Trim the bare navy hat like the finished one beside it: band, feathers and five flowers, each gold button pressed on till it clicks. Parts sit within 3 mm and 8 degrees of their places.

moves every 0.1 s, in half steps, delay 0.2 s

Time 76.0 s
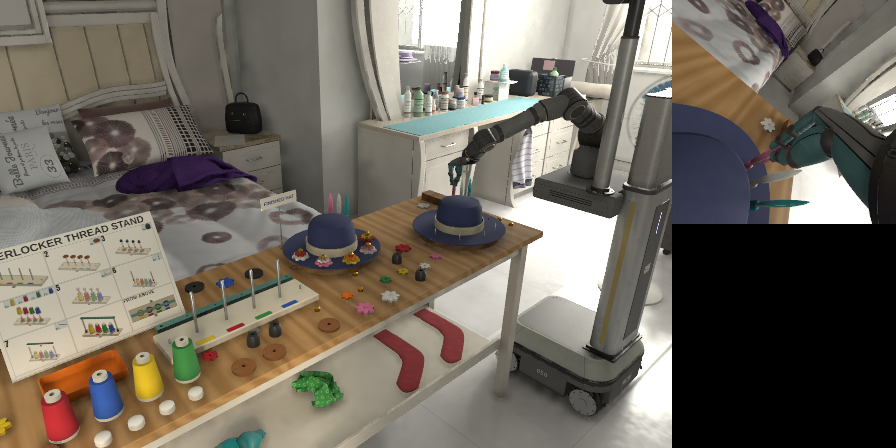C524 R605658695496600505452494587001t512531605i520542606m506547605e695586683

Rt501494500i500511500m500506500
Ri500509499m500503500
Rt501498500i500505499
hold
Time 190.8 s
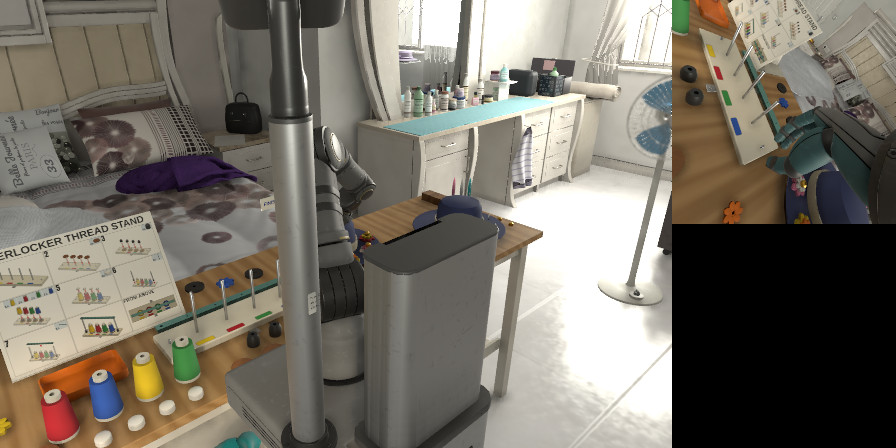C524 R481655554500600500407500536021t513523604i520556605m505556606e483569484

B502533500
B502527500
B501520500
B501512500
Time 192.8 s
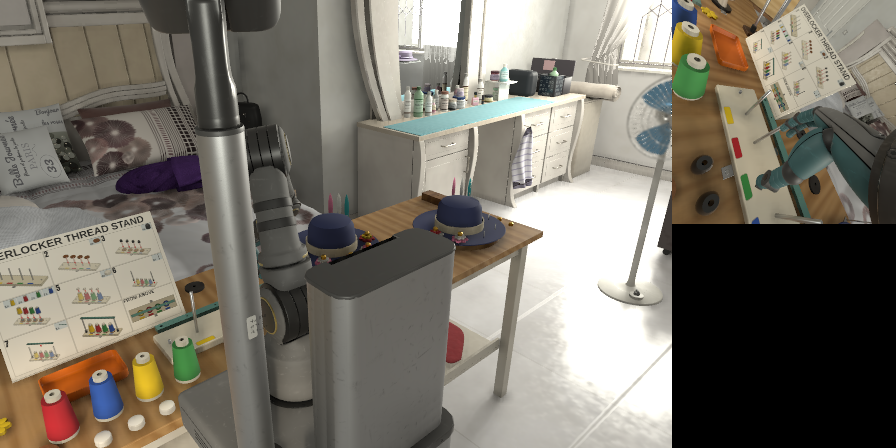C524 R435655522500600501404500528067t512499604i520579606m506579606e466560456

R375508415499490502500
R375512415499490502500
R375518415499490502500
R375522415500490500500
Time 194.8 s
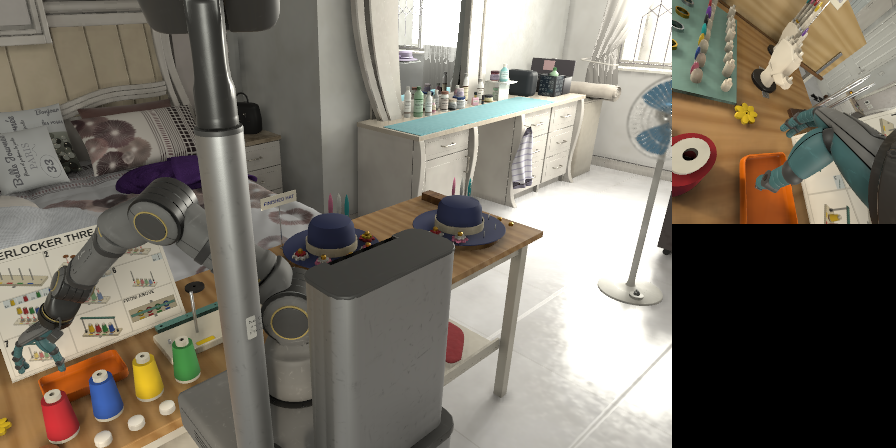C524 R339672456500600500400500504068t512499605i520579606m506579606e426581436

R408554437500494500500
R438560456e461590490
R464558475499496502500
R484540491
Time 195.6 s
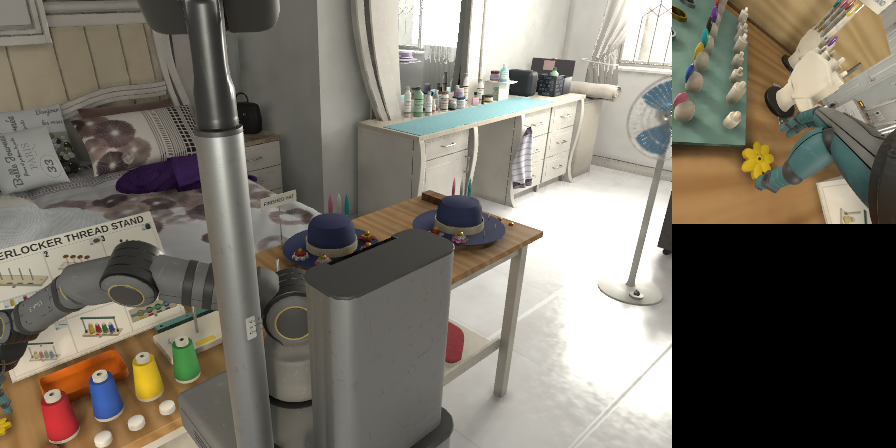C524 R321684444500600500400500499068t512499605i520579606m506579606e415601431

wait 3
R501498502
hold
hold
R501514502
R502530501
R504548501
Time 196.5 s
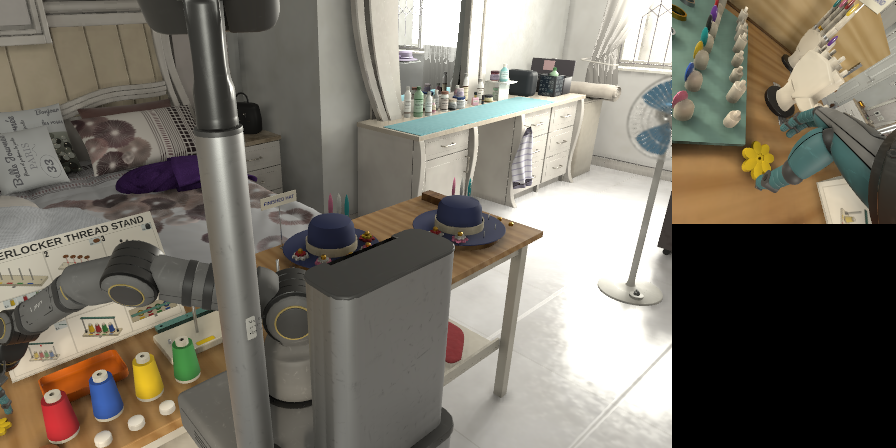C524 R321684444500600500400500499068t512499605i520579606m506579606e415601431

R502554501
R502550501
R501538502
R501524502500502500500
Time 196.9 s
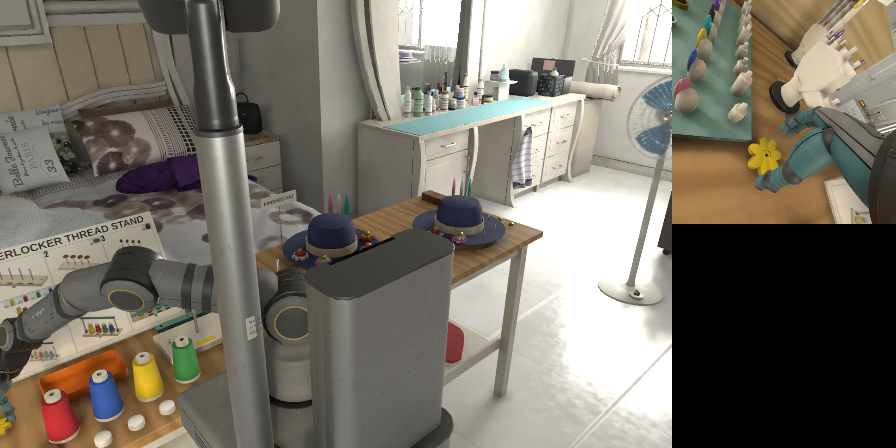C524 R321691444500600500400500499068t512499605i520579606m506579606e414606432

R502512501
hold
hold
hold
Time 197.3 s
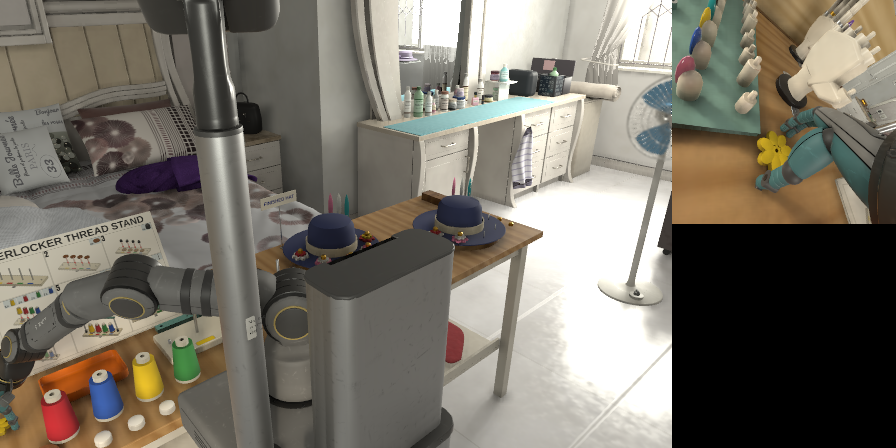C524 R321695444500600500400500500067t512499605i520579606m505579606e413608432

Rt500505500i500495500m500495500
Rt500511500i500490500m500489500
Rt500512500i500489500m500488500
Rt500511500i500489500m500488500
Rt500501500i500501500m500501500
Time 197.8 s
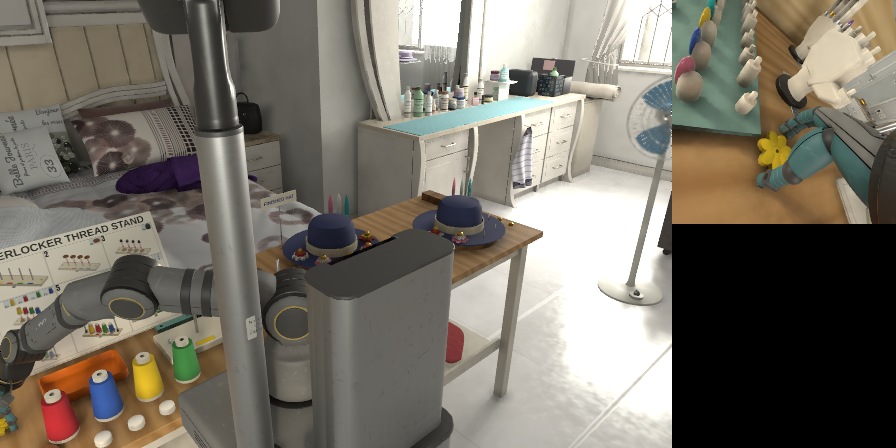C524 R321695444500600500400500500055t512506605i520573606m505574605e413608432

Rt501506500i499498500m500501500
Rt501512499i499496499m500499499
Rt501513499i499494499m500497499
Rt501514498i499491499m500494499
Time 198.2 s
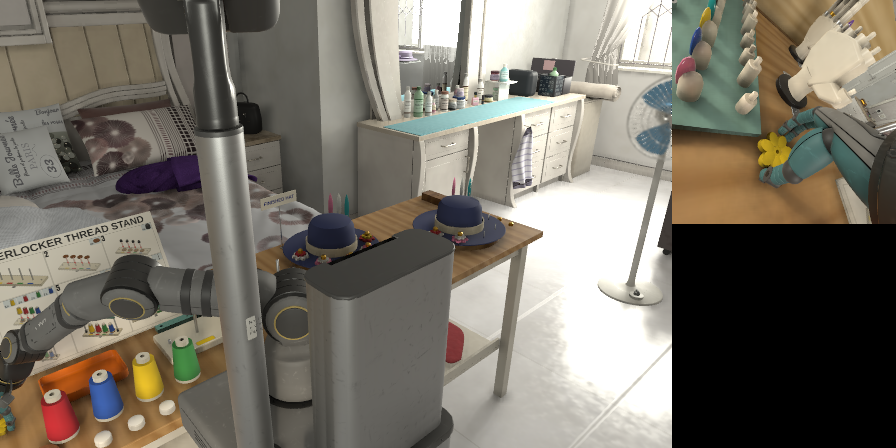C524 R321695444500600500400500500051t512507605i520572606m505571605e413608432

Rt501514499m500493500
Ri499491500
hold
hold
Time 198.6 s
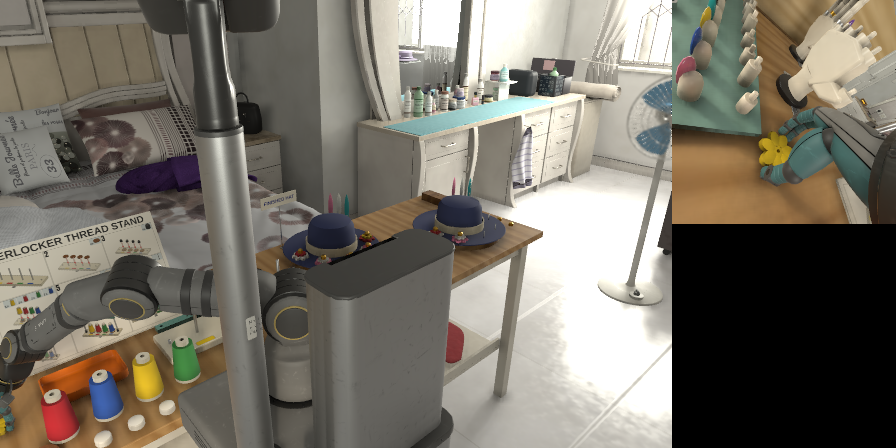C524 R321695444500600500400500500049t513509605i520571605m505570605e413608432

R501480502
R501456502
R501422502
R502396501
R500376500
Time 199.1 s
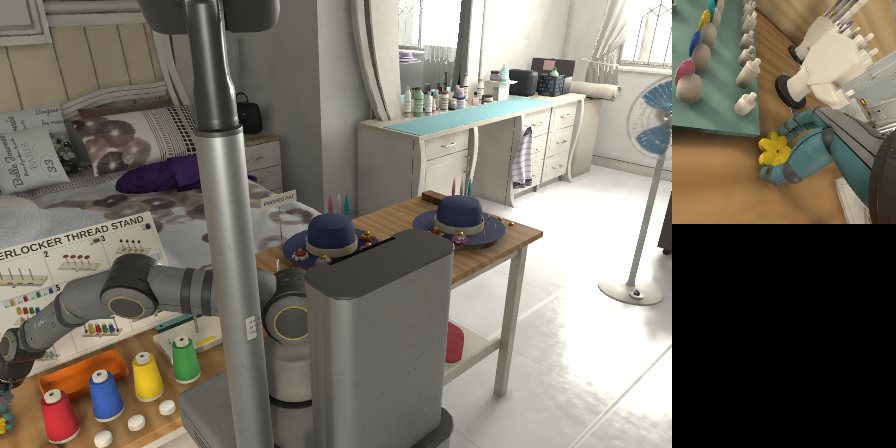C524 R321692444500600500400500500049t513509605i520571605m505570606e414605431

R502366501
R502366501e527438487
R501376502e525446493
R501398502
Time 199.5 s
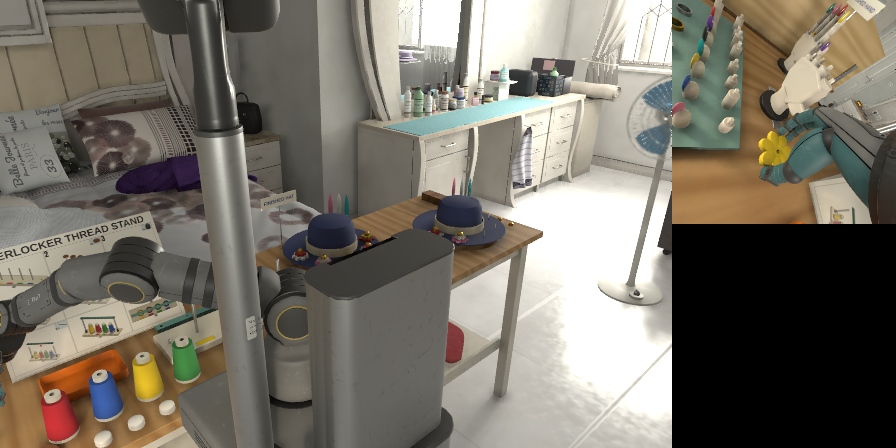C524 R321674444500600500400500500049t513509605i520571605m505570606e418595428

R501424502
R501452502
hold
Rt500515498
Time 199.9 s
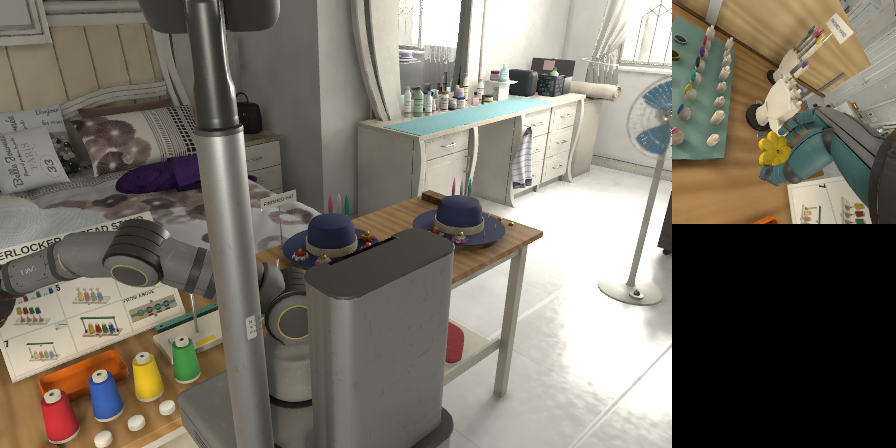C524 R321658444500600500400500500049t513509605i520571605m505570606e421589427

hold
hold
hold
B500499500
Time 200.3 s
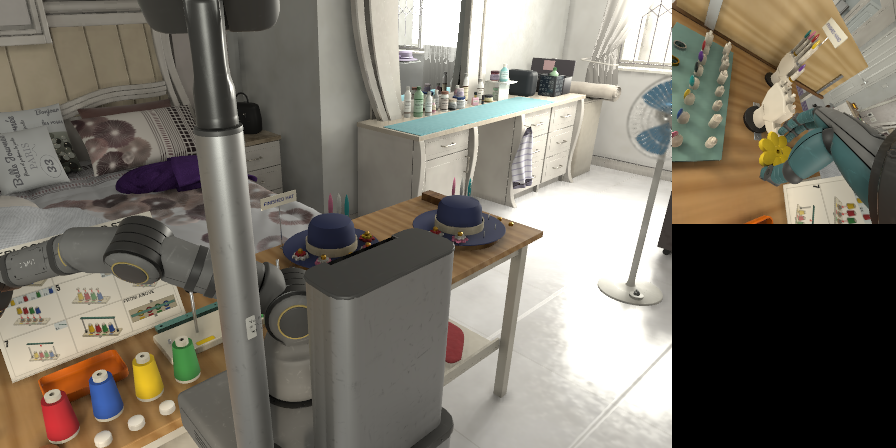C524 R321656444500600500400500500049t512509604i520571605m505570606e421589427

B499495500
B499489500
B498482500
B497476500
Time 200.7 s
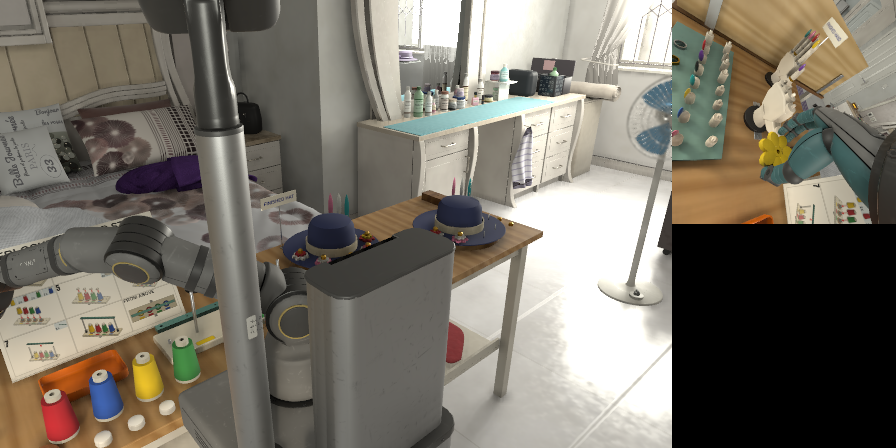C524 R323656445500600500400500500049t512509604i520571605m505570606e422589428

B496470499
B496464499
B496458499
B495453500
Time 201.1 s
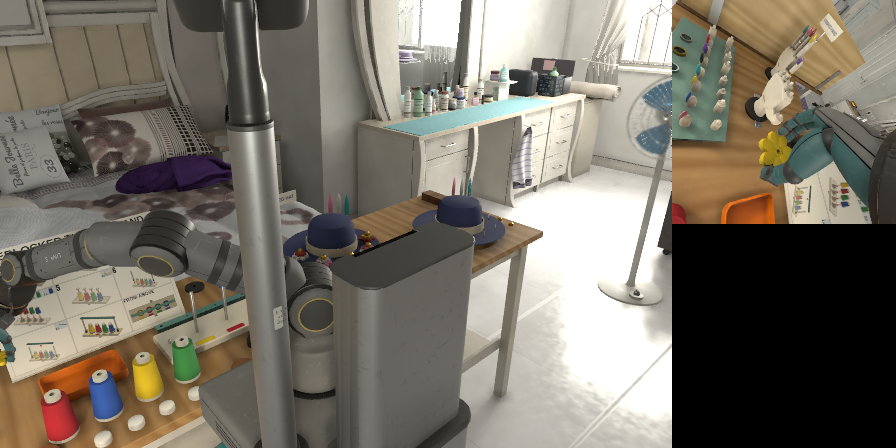C524 R334656453500600500400500500049t512509604i520571605m505570606e432589435

B494449500
B493444499
B493440499
B492435499
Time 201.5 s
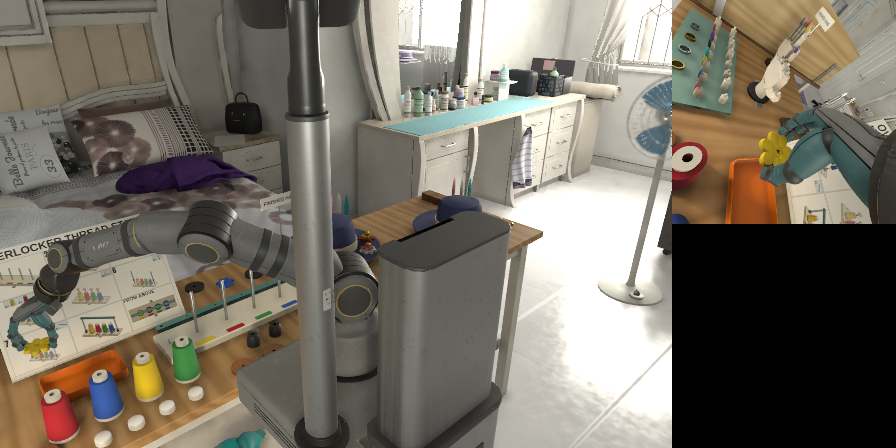C524 R352656464500600500400500500049t512509604i520571605m505570606e449589446

R502498501 B492432500
B492429499
B492427499
B491424499
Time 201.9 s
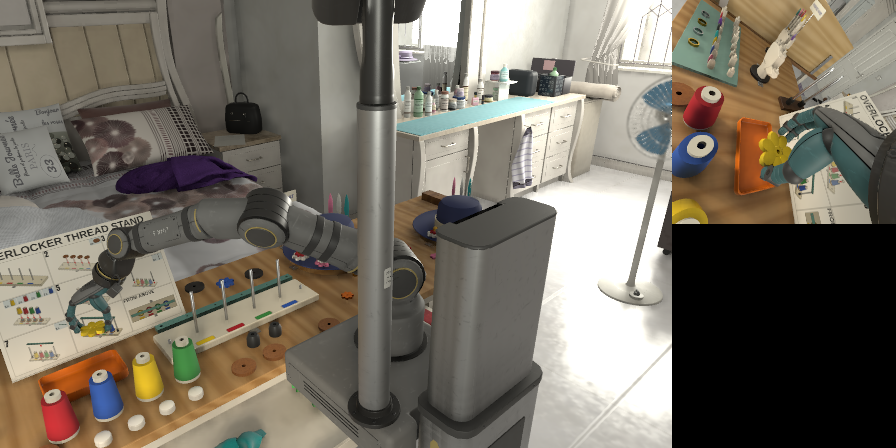C524 R373656478500600500400500500049t512509604i520571605m505570606e472589461

B491422499
B491421499
B491421499
B490421499
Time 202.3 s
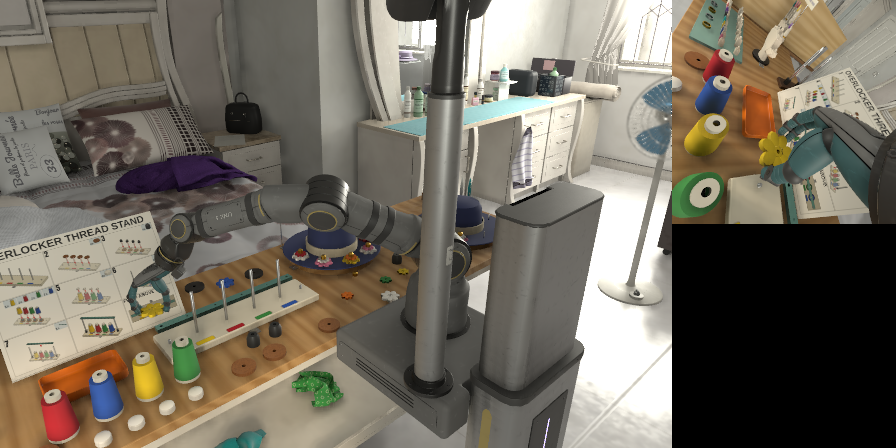C524 R399656495500600500400500501049t512509604i520571605m505570606e499589478

B490421499
B491422499
B491423499
B491426499
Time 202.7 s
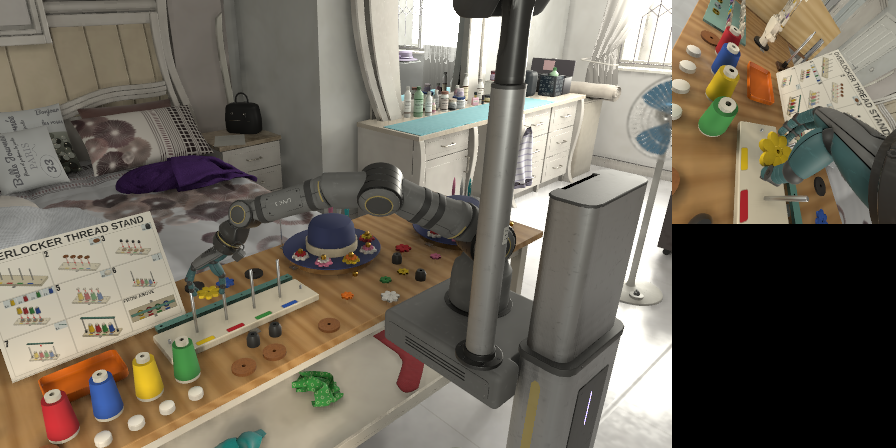C524 R430656515500600500400500501049t512509604i520571605m505570606e526589495

B492428499
B492431499
B493433499
B493437500
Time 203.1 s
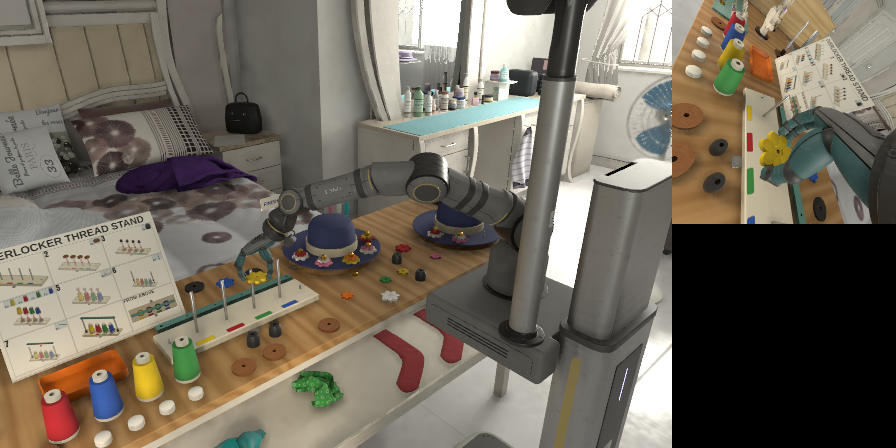C524 R455656531500600500400500501049t512509604i520571605m505570606e551589511

B493442500
B493447499
B494451499
B495456499
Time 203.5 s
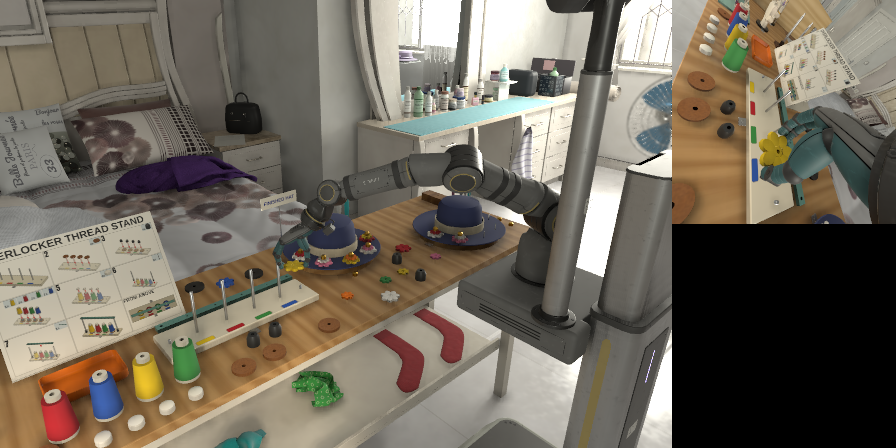C524 R472656542500600500400500501049t512509604i520571605m505570606e571589523

B496461500
B496467500
B497473500
B497480499
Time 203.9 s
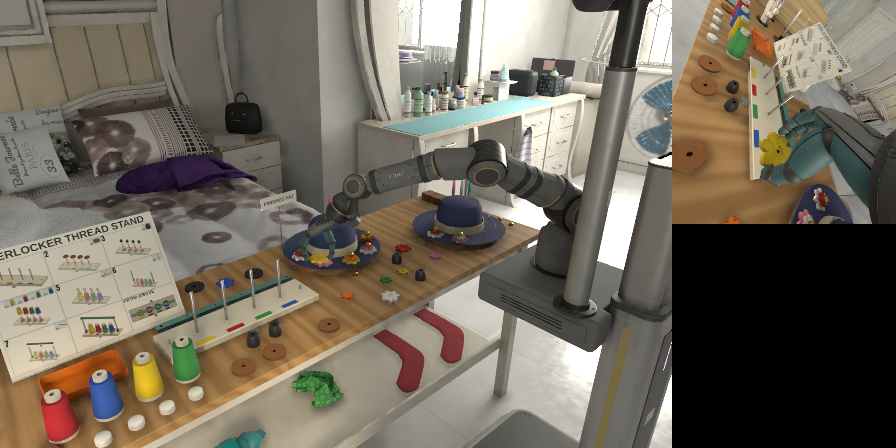C524 R486656551500600500400500501049t512509604i520571605m505570606e585589532

B498486500
B499492500
hold
hold
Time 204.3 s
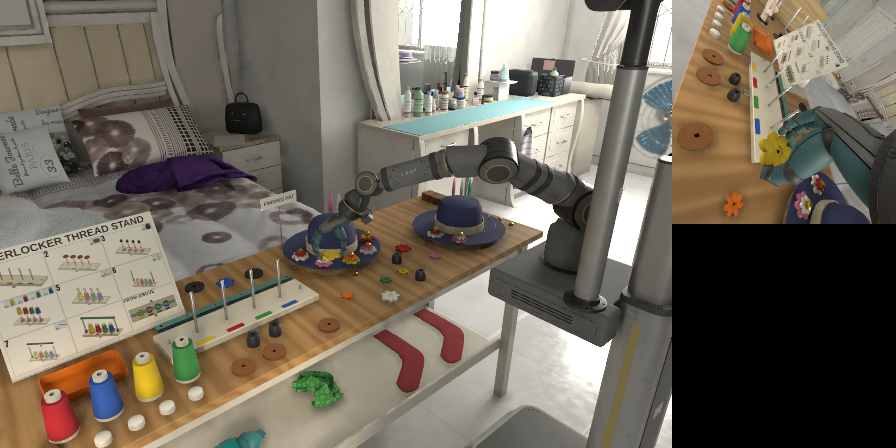C524 R492656554500600500400500502049t512509604i520571605m505570606e591589536

hold
hold
hold
R519498514
R539500529500498500500
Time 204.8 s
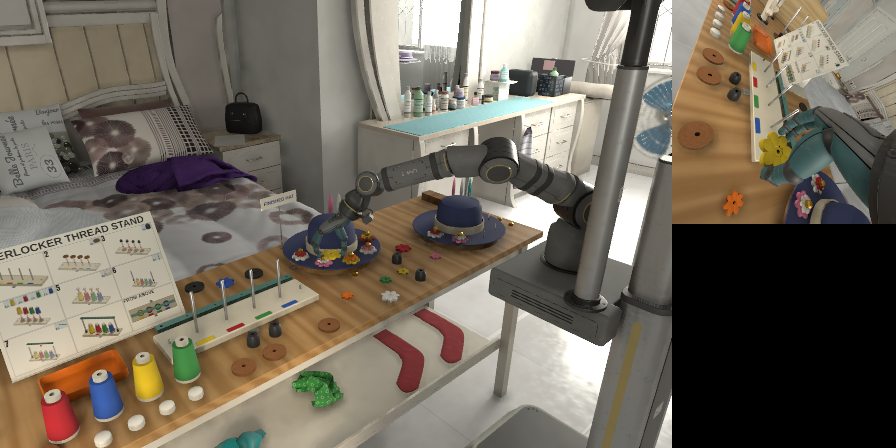C524 R492656554500600500400500502049t512509604i520571605m505570606e591589536

R571502548500496500500
R594502564500494500500
R611504575500494500500
R622504582500492500500
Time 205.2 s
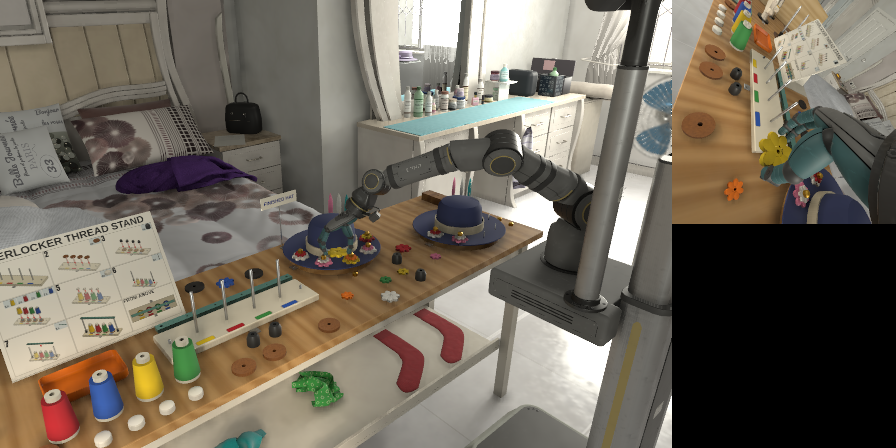C524 R500657560500600500400500500049t512509604i520571605m505570606e595582538

R625506583
R627506584501492498500
R627506584501492498500m500493498
R629506587501492498500
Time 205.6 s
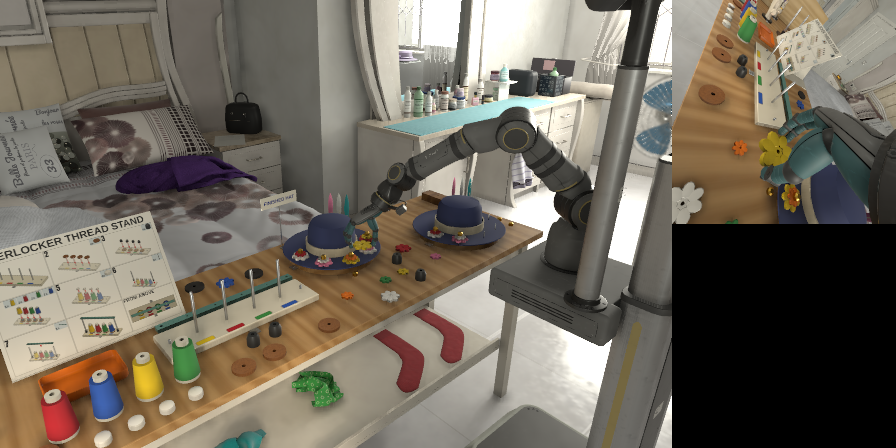C524 R518658572499600500400499497049t512509604i520571605m505570606e605571546

R629506587498492499500
R629506587498492499500
R627506586
R627506586501492498500
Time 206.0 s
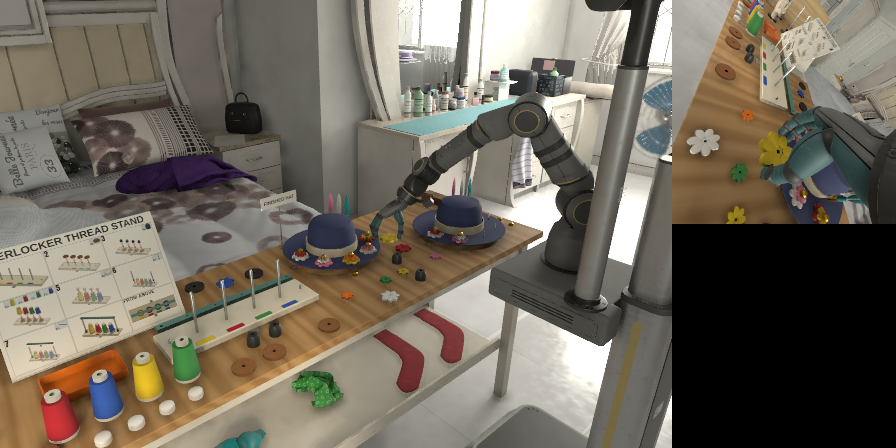C524 R538659586499600500400499493049t512509604i520571605m505570605e614565553

R625506585
R627506586501492498500
R627506586500492500500
R627506586500492500500
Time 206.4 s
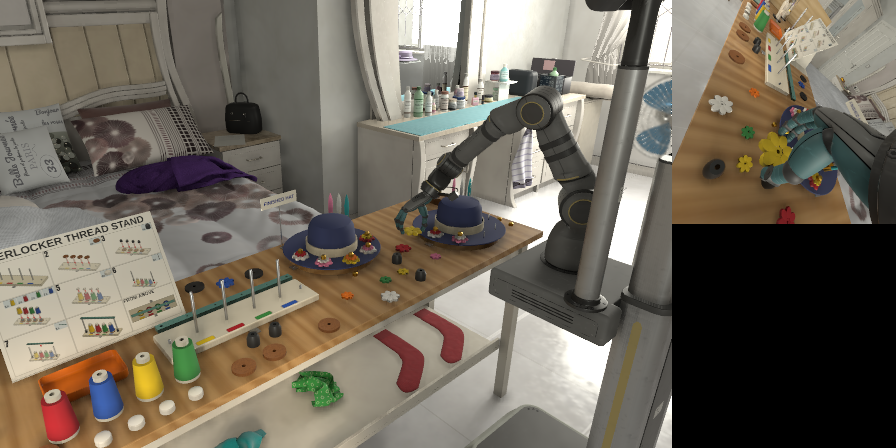C524 R557660599500600500401500489049t512509604i520571605m505570605e621563558

R627506586
R627506586498494499500
R627506586498494499500
R627506586500492500500
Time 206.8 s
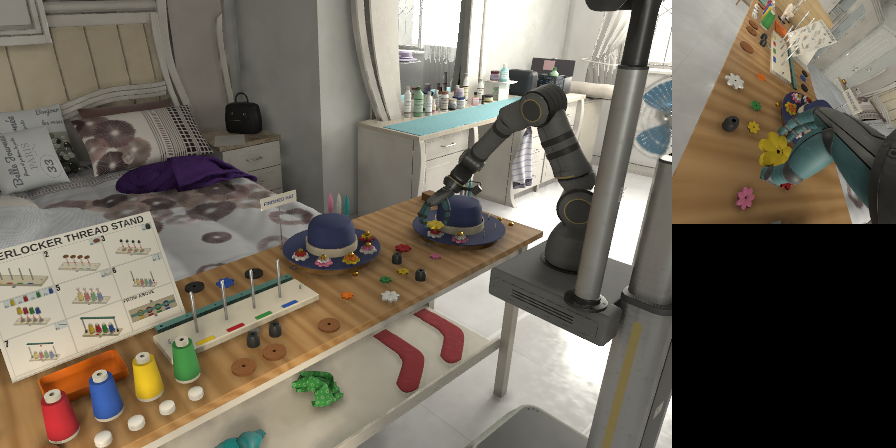C524 R576660612499600500401499485049t512509604i520571605m505570605e624563564

R627506586501492498500
R627506586501492498500
R627506586
R625508585500494500500
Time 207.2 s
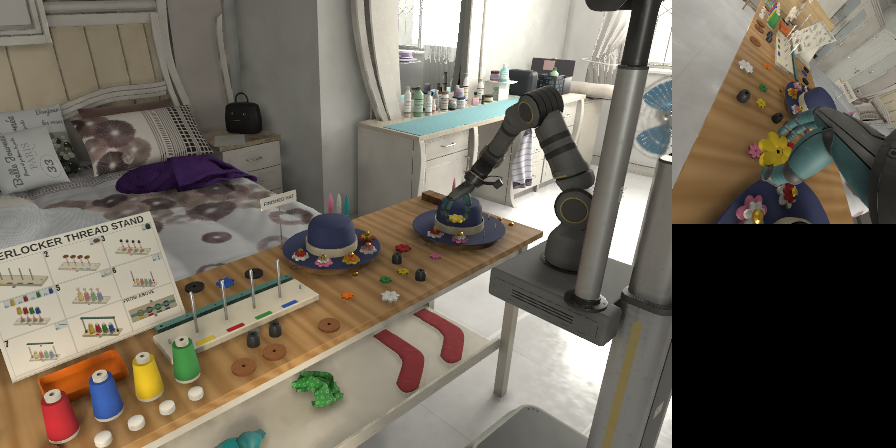C524 R596661625500600500402500481049t512509604i520571605m505570605e625567572

R618512579500494500500
R608520572500494500500
R583528556
R557534538500496500500
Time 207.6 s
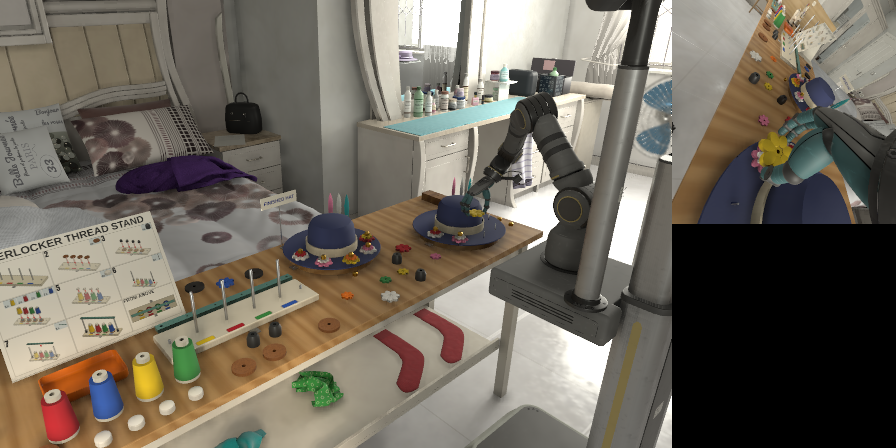C524 R614663638500600500402500478049t512509604i520571605m505570605e628573583

R531528522
hold
hold
hold
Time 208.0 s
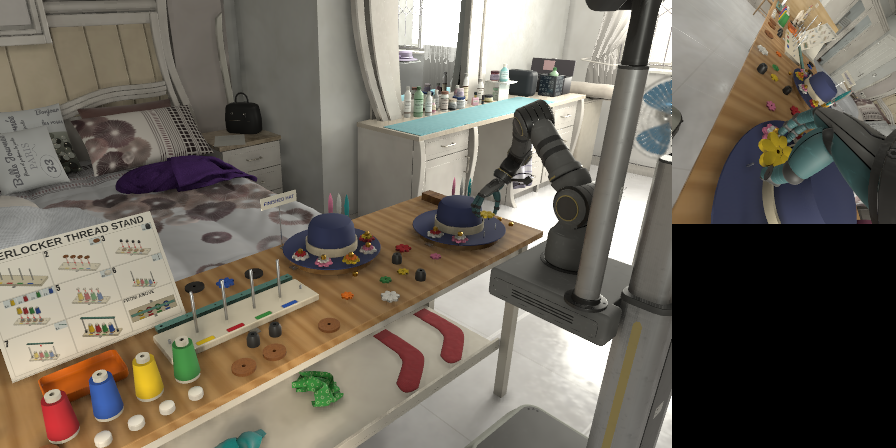C524 R622668643499600499403499476049t512509604i520571605m505570605e630578589

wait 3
R498500499
hold
hold
R498516499
R498534499
R498554499
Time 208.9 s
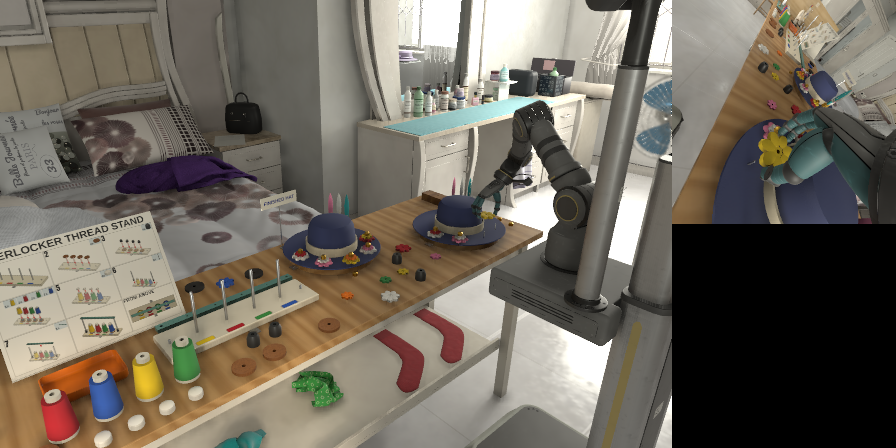C524 R621668643500600500403500476049t512509604i520571605m505570605e629578589

R500562500
R500556500
R500546500
R500528500
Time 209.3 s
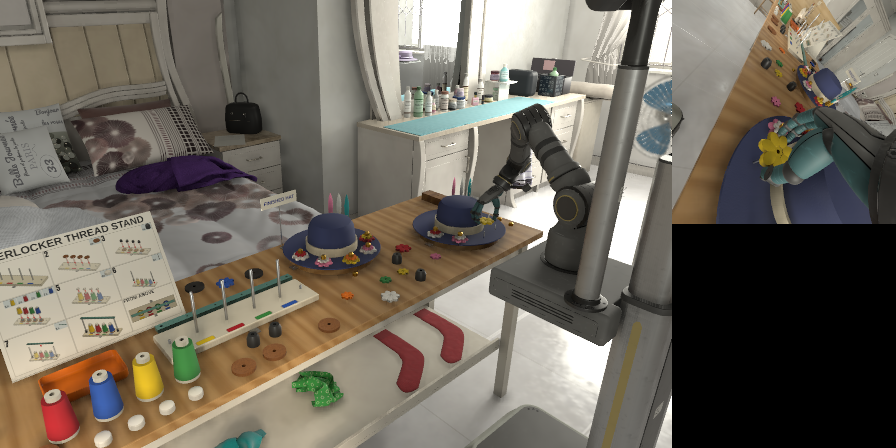C524 R621677643500600500403499476049t512509604i520571605m505570605e629583593

hold
hold
hold
R500500500
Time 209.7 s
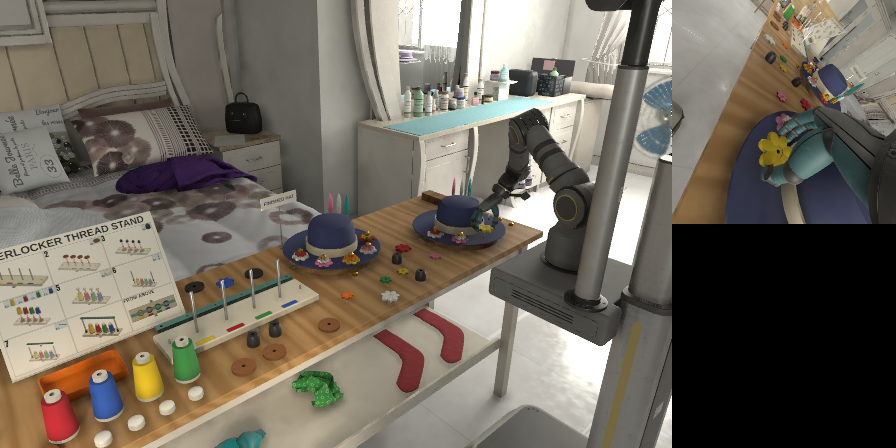C524 R621680643500600500403499476049t512509604i520571605m505570605e629585594

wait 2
R501500502
R501502502
R501506502
R502510501
R500514500
R500516500
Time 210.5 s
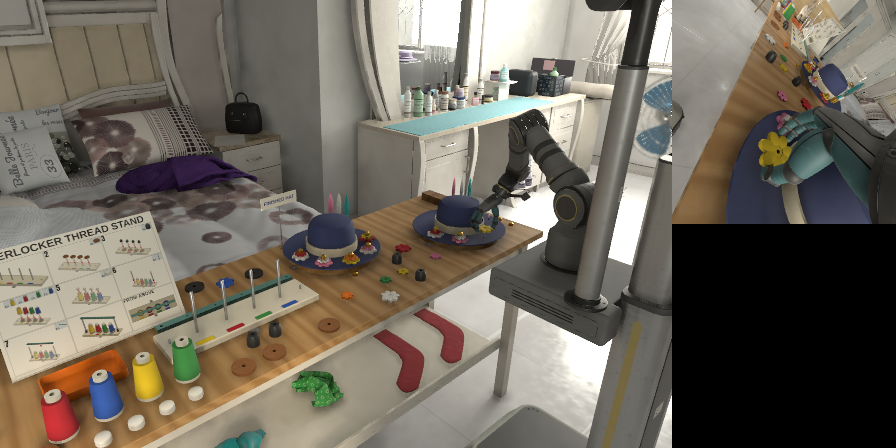C524 R621681643500600500403500476049t512509604i520571605m505570605e629585595

R500516500
R500514500
R502514501
R500514500
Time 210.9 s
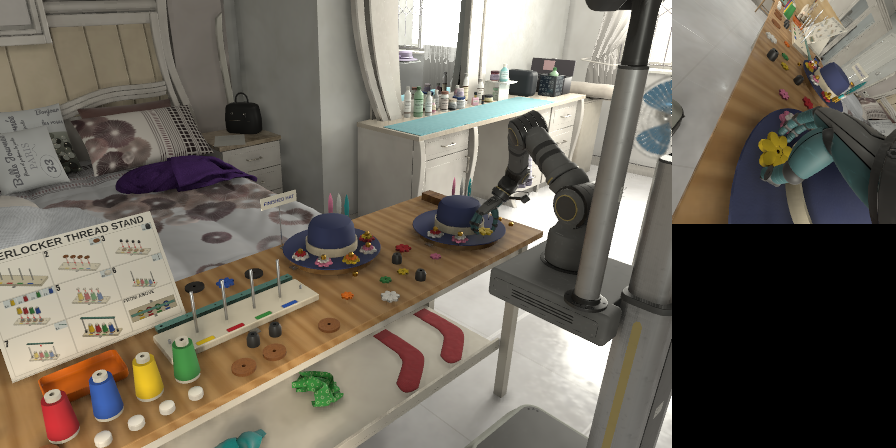C524 R621683643500600500403500476049t512509604i520571605m505570605e629587595

R500516500
R500516500
R500516500
R499514502
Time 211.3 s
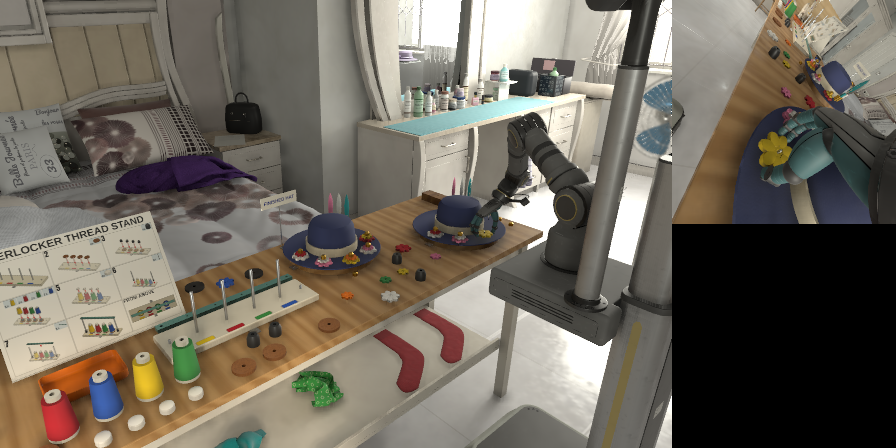C524 R621686643500600500403500476049t512509604i520571605m505570605e629588596

R499510502
hold
hold
hold
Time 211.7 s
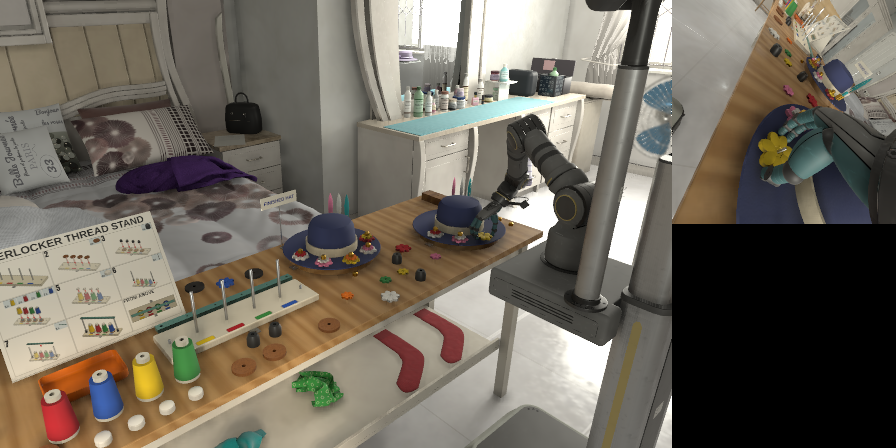C524 R621688643500600500403500476049t512509604i520571605m505570605e629589597

hold
Rt501511499i499494499m501495499
Rt500504500i500498500m500498500
R500500500t500499500i500501500m500501500
Rt500499500i500501500
Rt500499500i500502500m500502500
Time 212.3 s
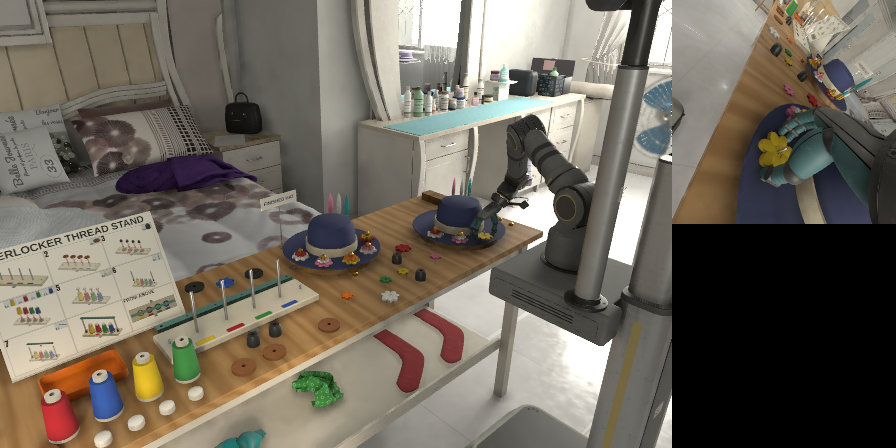C524 R621688643500600500403500476050t512508604i520571605m505570605e629589597

Rt500498500i500503500m500503500
Rt500495500i500505500m500506500
Ri500503500m500506500
Ri500501500m500505500
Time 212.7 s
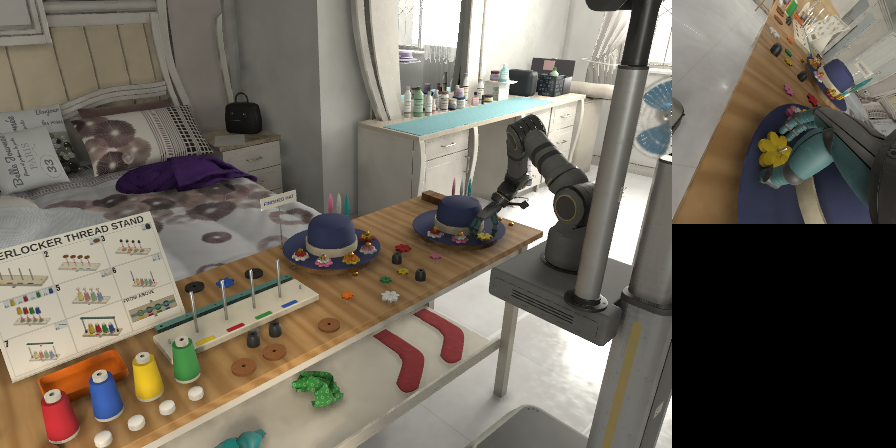C524 R621688643500600500403500476056t512505604i520575605m505573605e629589597

Rt500499500m500503500
hold
R500498500
R500496500t501501500m501501501
Rm501500501
R500494500m500498500
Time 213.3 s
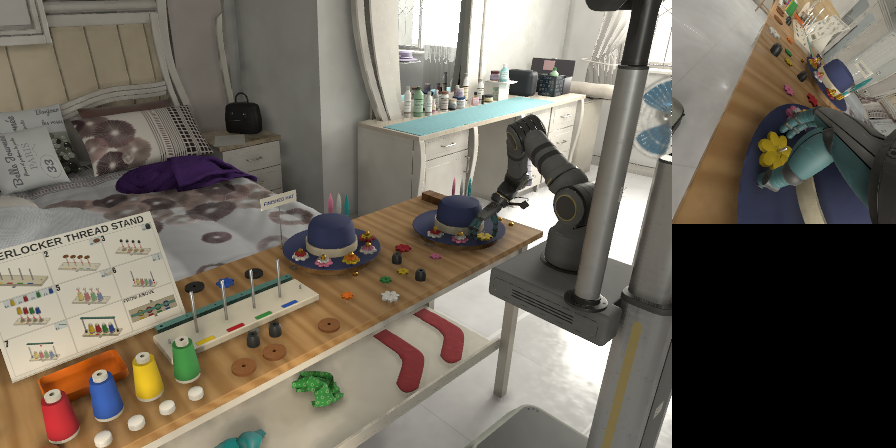C524 R621688643500600500403499476063t512502604i520576605m505578605e629589597

R500492500
R500486500
R500478500
R500468500
